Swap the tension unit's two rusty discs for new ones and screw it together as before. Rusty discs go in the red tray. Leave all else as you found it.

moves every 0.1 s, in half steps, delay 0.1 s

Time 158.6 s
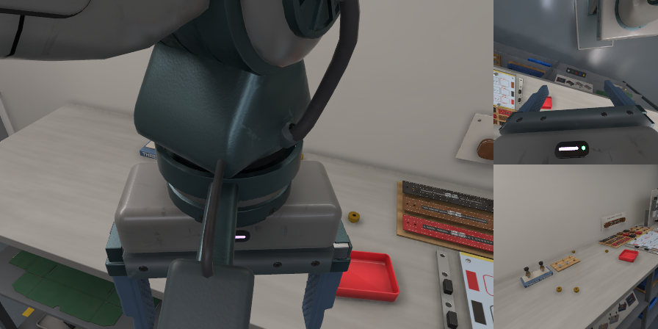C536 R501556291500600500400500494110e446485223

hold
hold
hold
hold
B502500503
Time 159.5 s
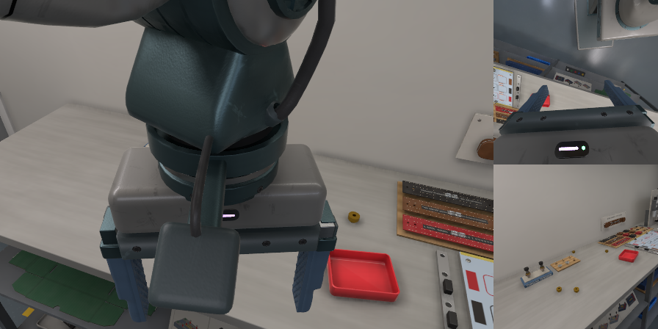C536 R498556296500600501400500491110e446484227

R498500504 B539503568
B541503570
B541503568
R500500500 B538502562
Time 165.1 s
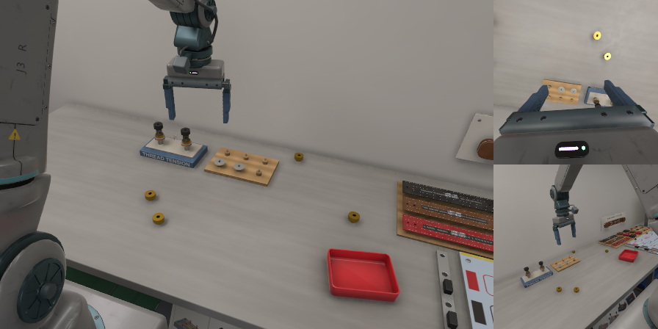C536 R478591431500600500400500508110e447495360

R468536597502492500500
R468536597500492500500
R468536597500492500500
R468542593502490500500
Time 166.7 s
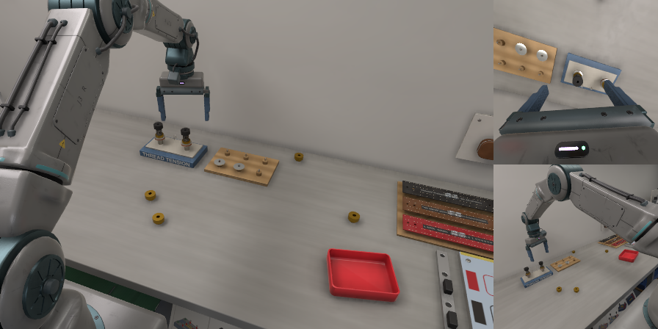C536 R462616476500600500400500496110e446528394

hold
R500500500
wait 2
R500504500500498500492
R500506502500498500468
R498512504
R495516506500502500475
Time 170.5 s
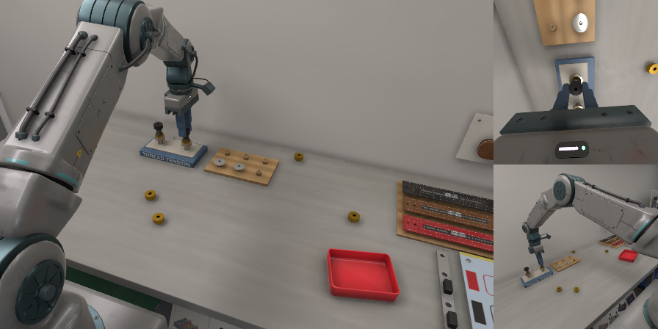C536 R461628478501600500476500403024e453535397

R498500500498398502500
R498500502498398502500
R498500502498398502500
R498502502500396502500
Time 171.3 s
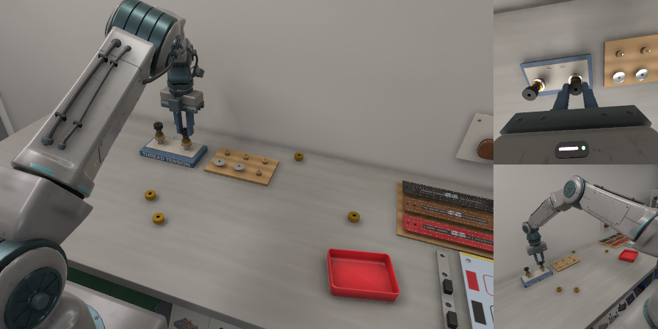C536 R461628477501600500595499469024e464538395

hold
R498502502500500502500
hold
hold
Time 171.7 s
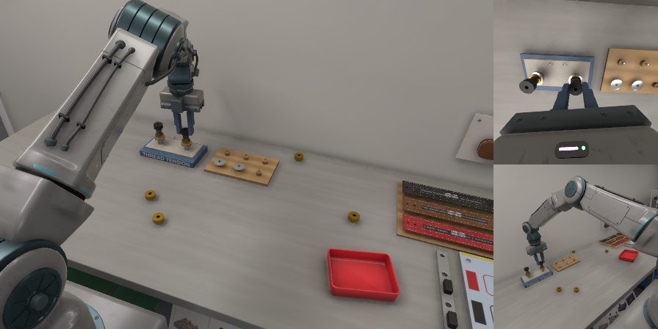C536 R461628477501600500598499479024e464538395

R498502502500502502512
hold
hold
R498500500
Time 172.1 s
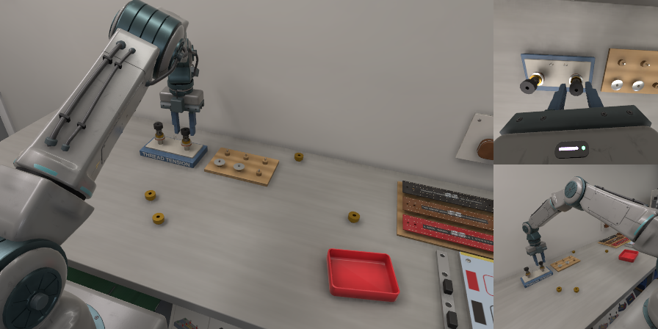C536 R461628478500600500598500479036e464538395

R498498500500508500500
R500500500500546500500
R500500500500588498500
R502500500500610498500
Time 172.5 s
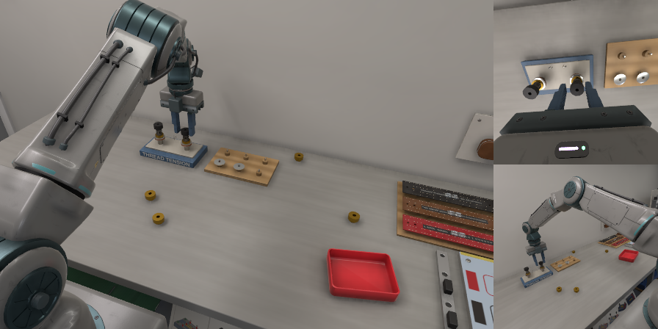C536 R461628478500600500590500457036e464538395

R500500498500614500500
R502498498500614500500
R502498500500612498500
R500500500500612498500
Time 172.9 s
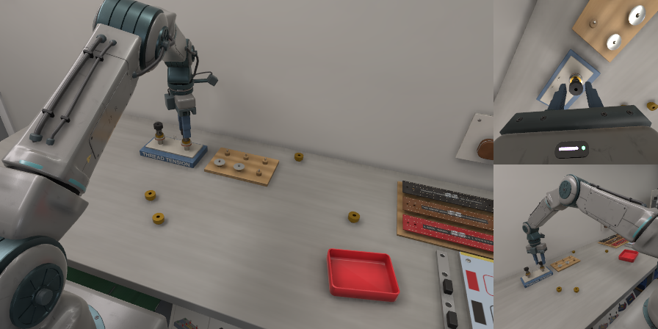C536 R461628477500600500538500408036e458536396

R498500500500612498500
R502500500500612498500
R502498500500612500500e466496502
R500500500502614500500
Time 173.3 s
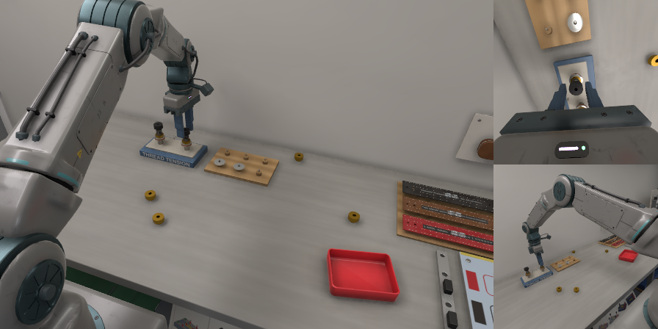C536 R461628478500600500448500414036e453535397

R500500500500614498500
R500500498500612498500
R500500500500612500500
R500498500500612500500
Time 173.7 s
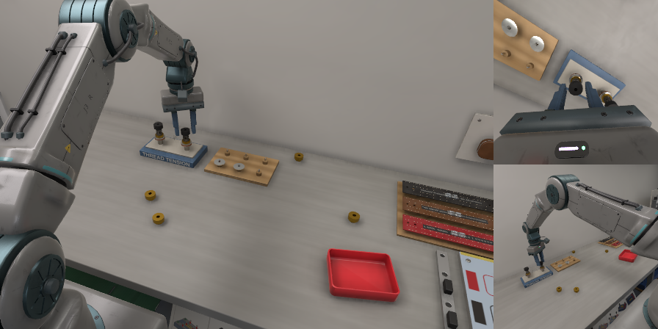C536 R461628478500600500402500481036e446535398

R502498500500612498500
R502500500500612498500
R500500498502614500500
R500500500502614500500
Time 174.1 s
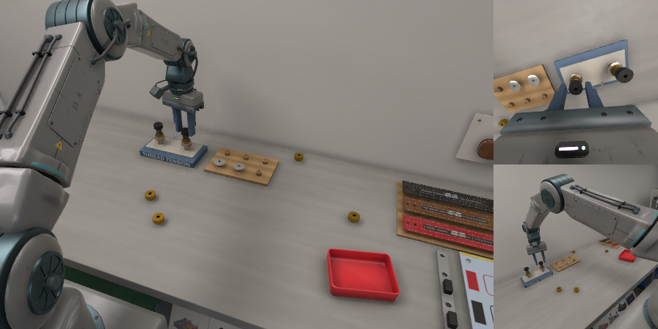C536 R461628478500600500414500552036e441536399

R502500500500612498500
R500500500500612498500
R500500500502612500500
R500498498502612500500
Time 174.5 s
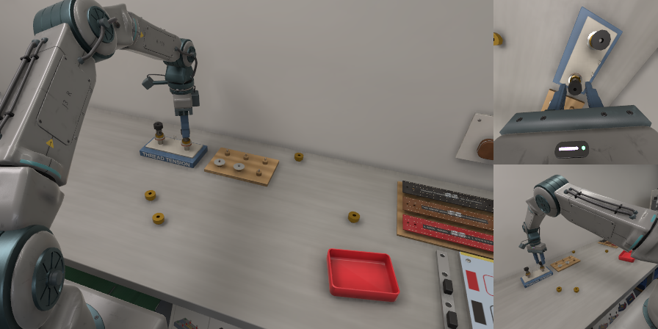C536 R461628478500600500492500600036e435537400

R500500500500612500500
R500500500500614498500
R500500500500614498500
R502498500502612500500
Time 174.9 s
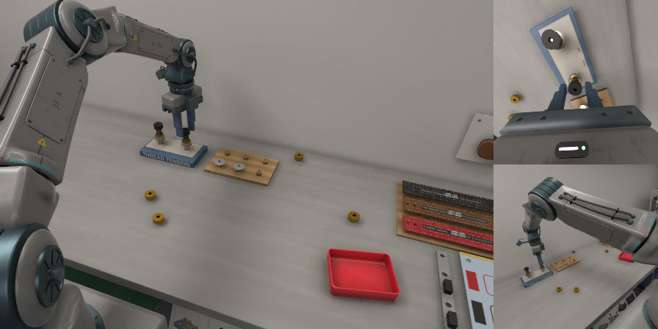C536 R461628478500600500569500573036e431540400

R502500500502612500500
R502500500500612498500
R498498500500606498500
R500500500500566500500
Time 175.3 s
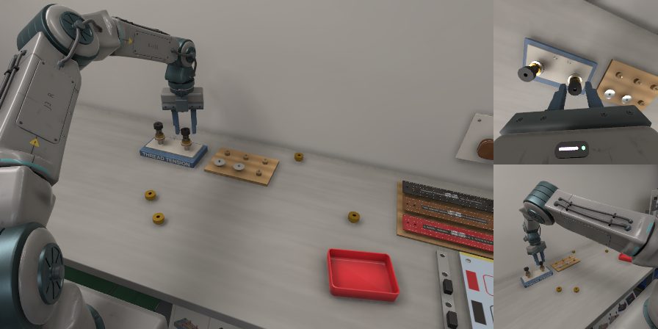C536 R461628478500600500600500498036e427542401

R500500500500524500500
hold
hold
R500500498500500500482
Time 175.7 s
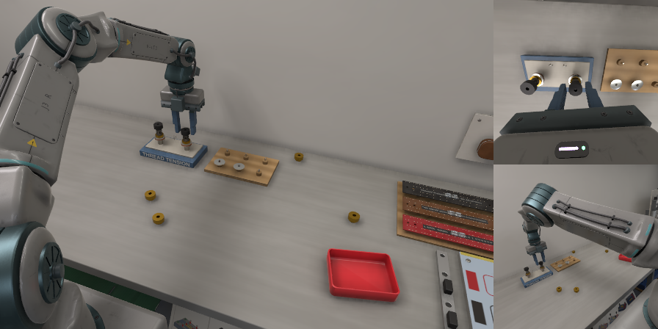C536 R460628478500600500598500478036e425543401

hold
hold
R502498500
R502498500500492500500e496504502
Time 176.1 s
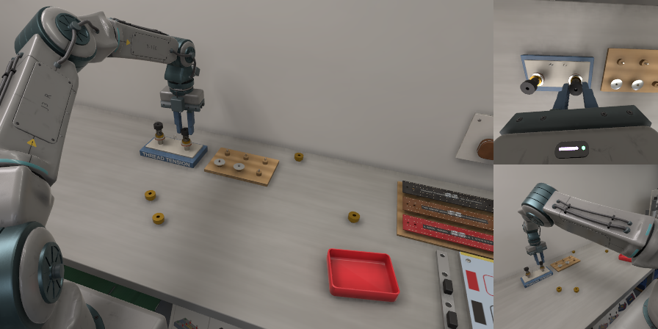C536 R460628478500600500598500478024e425543401

R502498500500452500500
R502500500500410500500
R502500500500392500500
R502500500500388500500
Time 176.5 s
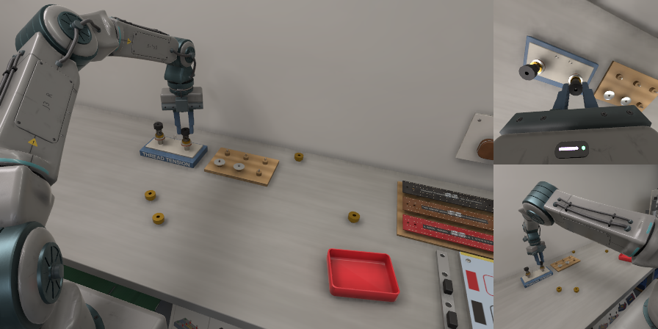C536 R460628478500600500599500512024e426542401

R502500500498386500500
R502500500498386500500
R502500500498388502500
R502500500498388502500
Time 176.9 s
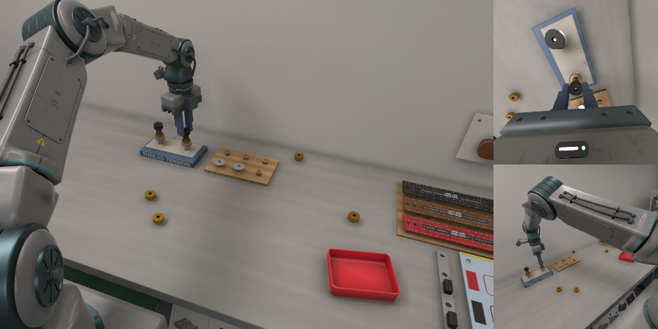C536 R460628478501600500549500587024e431539400

R502500500498388502500
R502500500500386502500
R502500500500386502500e520496500
R502502502498388500500
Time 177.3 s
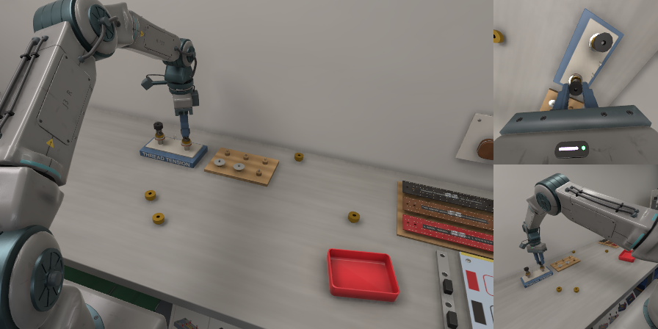C536 R460628477500600500468500595024e436537399

R502502502498388500500
R502502502500386500500
R502502502500386500500
R502502502500386502500
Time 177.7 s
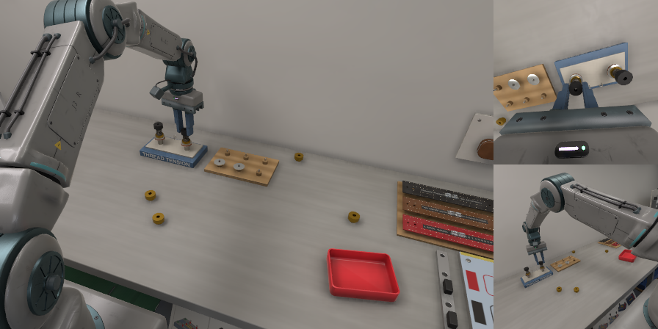C536 R460628477500600500408500540024e440535399

R502502502500386502500
R500502502500388502500
R500502502500388500500
R500502502500386502500
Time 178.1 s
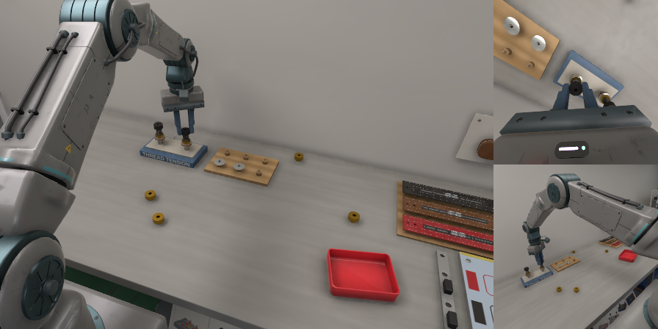C536 R461627477500600500405500468024e447535398

R498502502498386502500
R498502502498388502500
R498502502500388502500
R498502502500386502500
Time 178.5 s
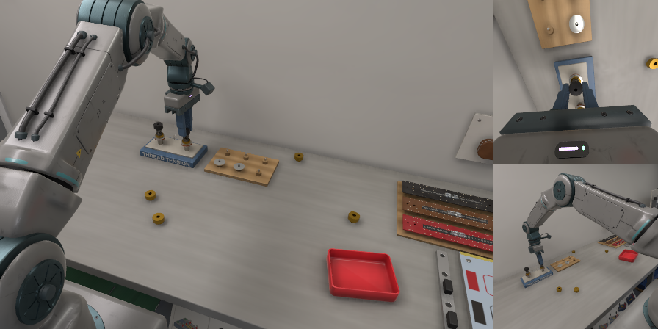C536 R461627477501600500470500405024e453535397

R496502502500386502500
R496502502498388502500
R496504500498388502500
R496504500498386502500
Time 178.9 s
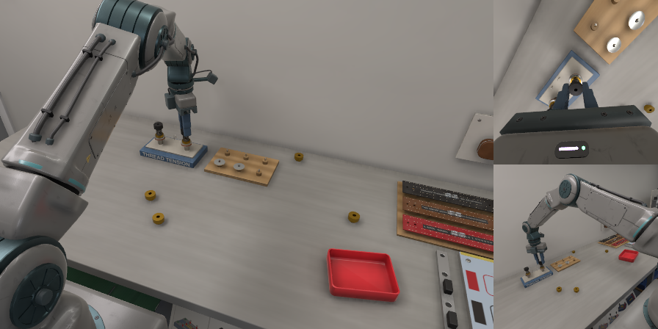C536 R461627478501600500541500409024e458536396

R496504500498386502500
R496504500498394502500
R496504500498434502500
R496504500500476502500
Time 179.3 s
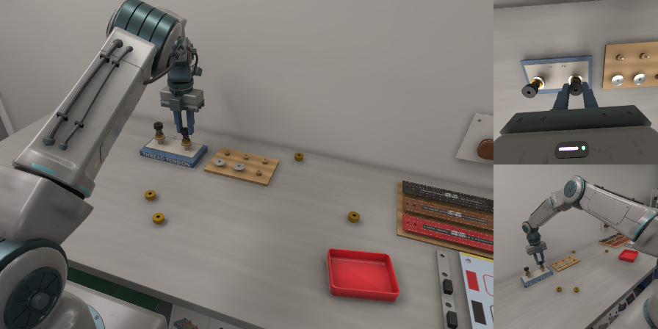C536 R461627478501600500597499474024e464538395

R496504500500496502500
hold
R496504500500500502511
hold
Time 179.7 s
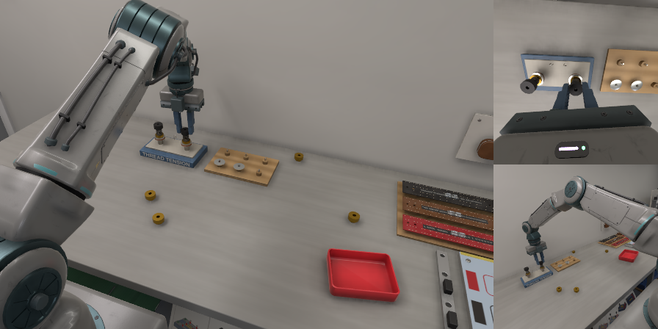C536 R461627478501600500598499479029e464538395

hold
hold
R502498500500510500500
R502500500500548500500
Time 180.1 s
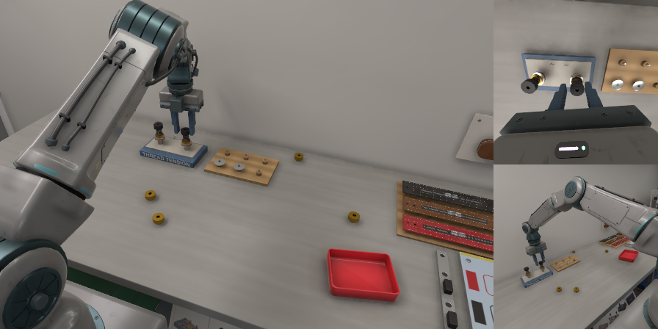C536 R460628478500600500598500479035e464538395

R500500498500588500500
R500500498500608498500e469488505
R502498500500612498500
R498498502500614500500
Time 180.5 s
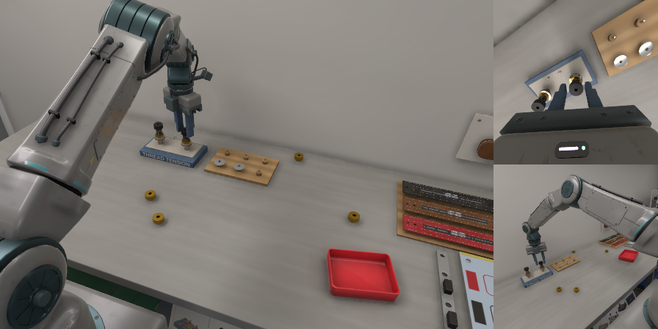C536 R461628477500600500565500424035e461537396

R500500500500614500500
R500500500500612498500
R500500500500612498500
R500500500500612498500
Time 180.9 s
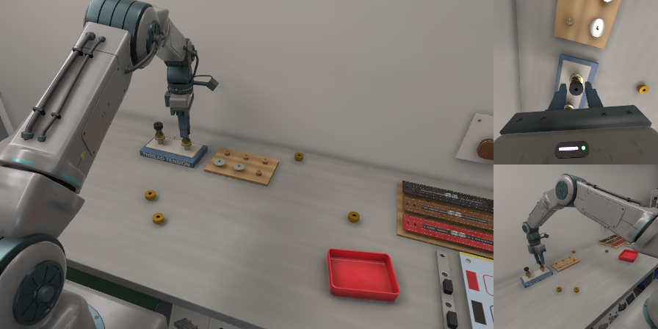C536 R460628478500600500487500401035e455535397

R502500498500612500500
R502498498500614500500
R500498498500614498500
R500498500500612498500
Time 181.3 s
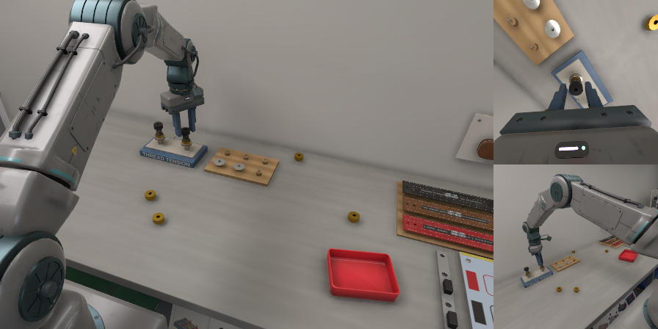C536 R461628478500600500417500444035e450535397

R500500500502612498500
R502500500502612498500
R500500500500612500500
R500500500500614500500
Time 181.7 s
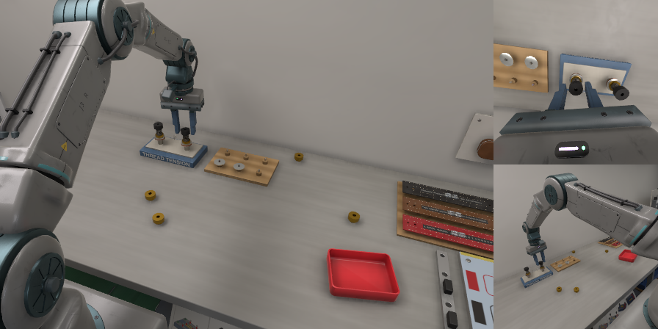C536 R461628478500600500403500523035e444535398

R500500500500614500500e467508505
R502500500502612498500
R500500500502612498500
R500500500500612500500
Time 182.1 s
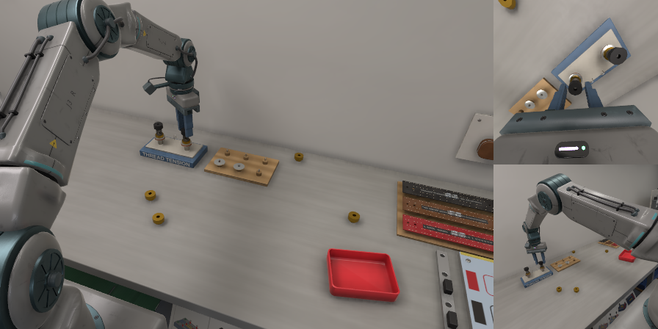C536 R461628478500600500443500582035e438536399

R502498500500612500500
R502498500500612500500
R500500498502614498500
R500500500502614498500
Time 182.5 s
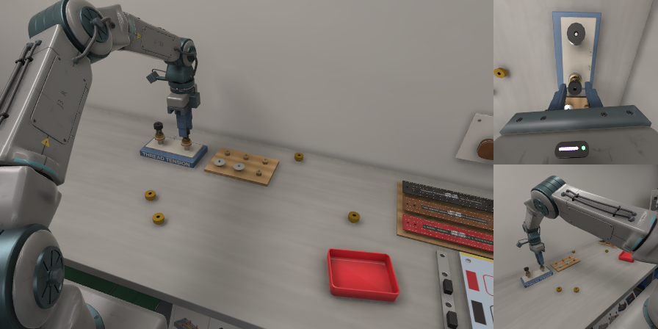C536 R461628478500600500533500594035e433538400

R500500500500612500500
R500500500500612500500
R502500500500612498500
R500498500502612498500
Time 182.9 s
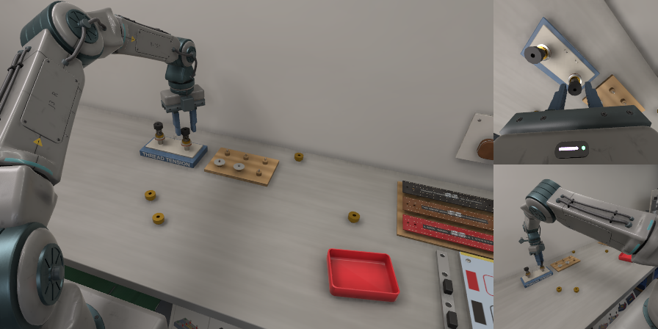C536 R461628478500600500592500538035e429541401

R500498500502606498500
R500500498500566500500
R500500500500524500500
hold
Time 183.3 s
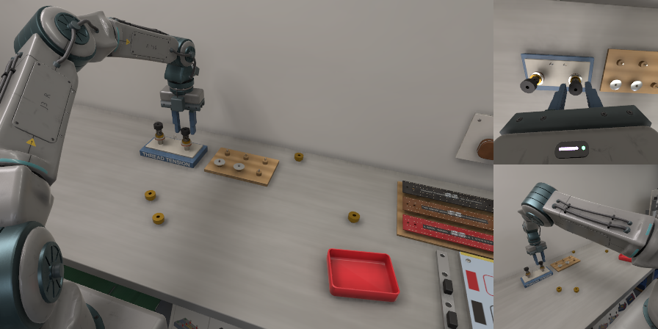C536 R460628478500600500598500479035e425543401

hold
R500500500500500500483
hold
hold
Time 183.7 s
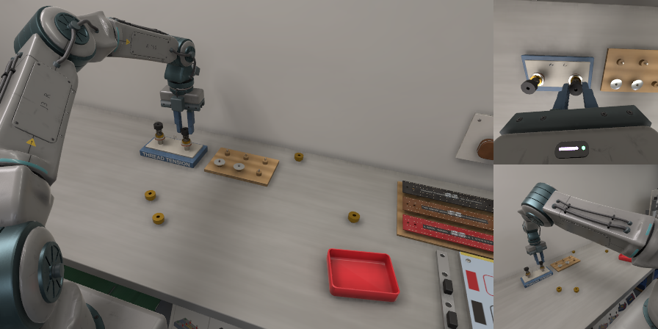C536 R460628478500600500598500478024e425543401

hold
R502500500500492500500
R502500498500452500500e504498500
R502500498500410500500
R502500498498392500500
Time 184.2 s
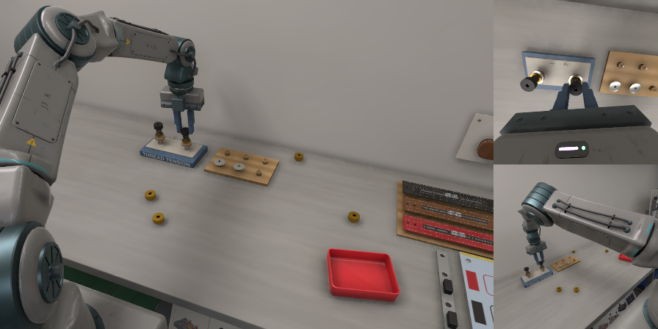C536 R460628478500600500599500485024e425543401

R502500498498388500500
R502500498498386502500
R504502498498386502500
R504502498498386502500
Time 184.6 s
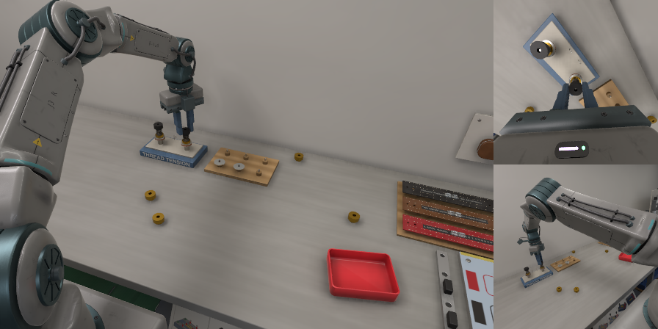C536 R460627478500600500574500567024e429540400

R504502500498386500500
R504502500498386500500
R504502500498386502500e522496498
R504502500498386502500
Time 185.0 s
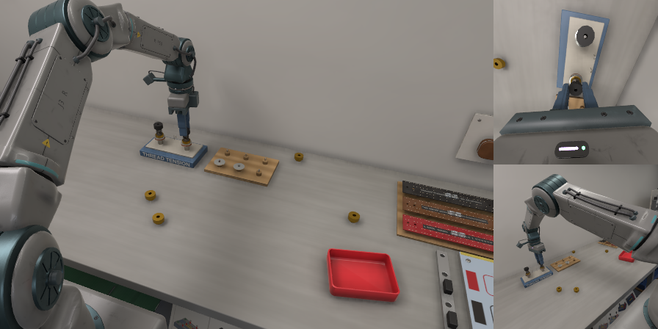C536 R460627477500600500499500600024e435537399

R504502500500386500500
R504502502500386500500
R502502502500386500500
R502502502500386500500
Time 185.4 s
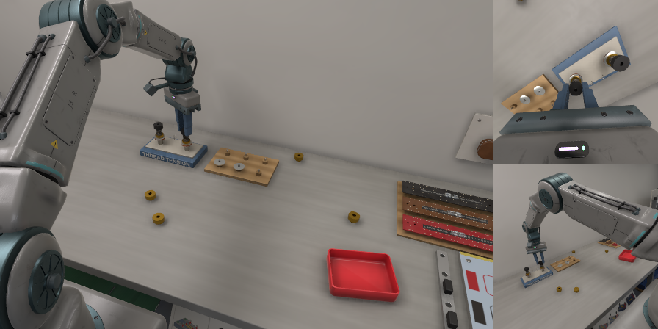C536 R460627477500600500425500566024e439536399

R502504504500386500500
R502504504498386502500
R502504504498386502500
R500504504500386502500
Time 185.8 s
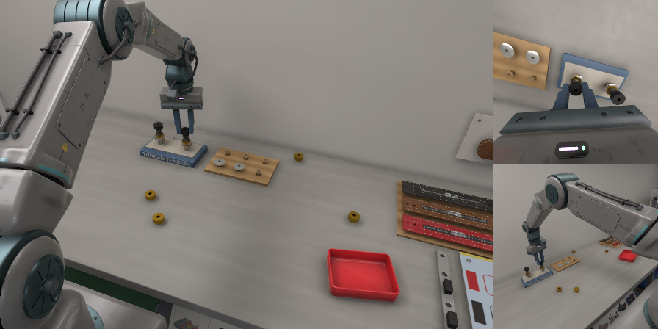C536 R461627477500600500401500489025e446535398

R500504504502386502500
R498504504500386502500
R498504502500386502500
R498504502500386502500e520502498
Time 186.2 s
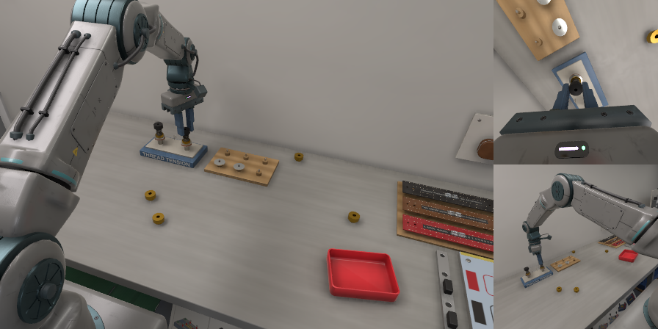C536 R461627477501600500442500419024e451535397

R496504502500386502500
R496504502500386502500
R496504502498386502500
R496504500498386502500
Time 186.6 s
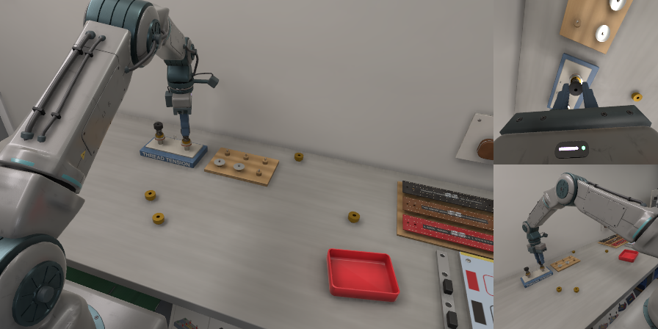C536 R461627478501600500521500402024e456535396

R496504500498384502500
R496504500498384504500
R496504500498394502500
R496504500498432502500
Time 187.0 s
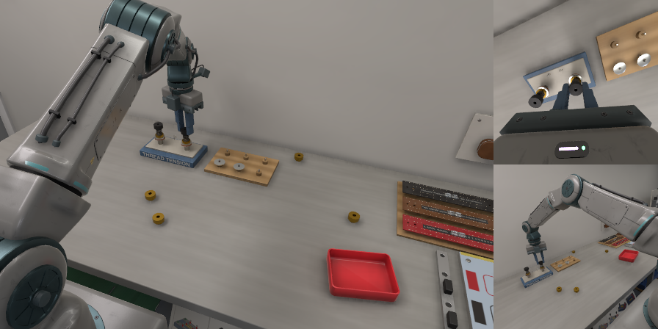C536 R461627478501600500587500451025e462537395

hold
hold
hold
R496504500500500502511
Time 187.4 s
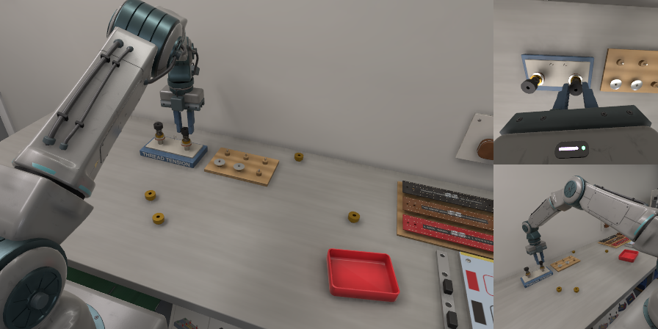C536 R461627478501600500598499479024e464538395

hold
hold
R500500500500500500500
R500500498500524500500
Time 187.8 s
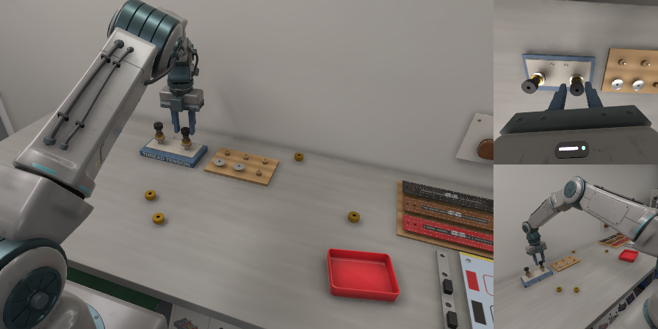C536 R461627478500600500598500479035e464538395

R500500498500570498500
R500500500500602498500
R500498500500612500500
R500498500500612500500
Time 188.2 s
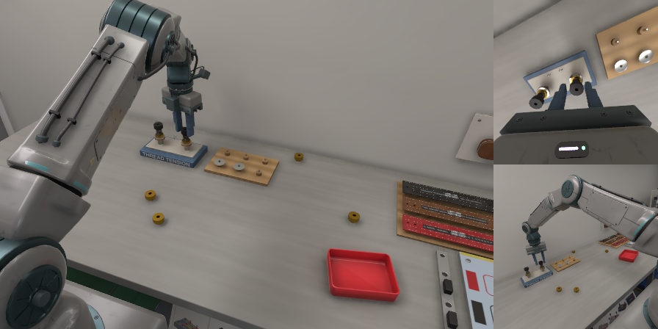C536 R461628478500600500579500439035e461537396

R500498500500612498500
R500500500500612498500
R500500500500614498500
R502500500500614498500
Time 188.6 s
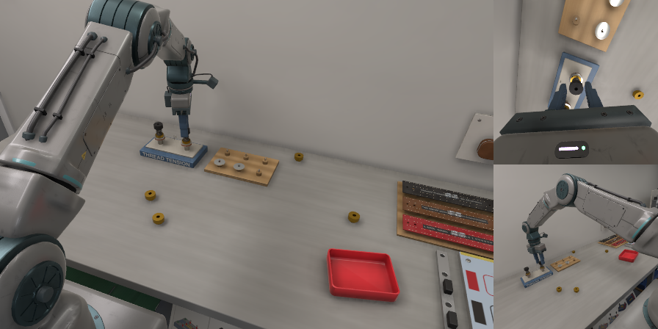C536 R461627478500600500498500400035e456535396

R500500500502612498500
R500500500502612500500
R502498498500612500500
R502498500500612500500
